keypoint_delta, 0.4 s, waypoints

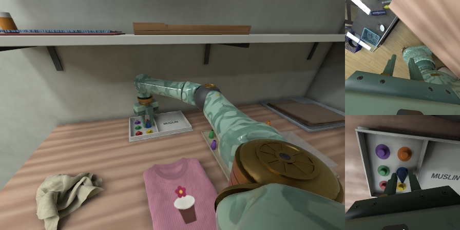R -126 400 575, 0 100 -1, 82 0 57, 30. L -331 291 -130, 0 100 0, 77 0 64, 34. Base. Head -60 31. Camera 425, 0 52 86, 100 0 0

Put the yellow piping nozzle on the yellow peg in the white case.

R518445497 L500500500 B500500500
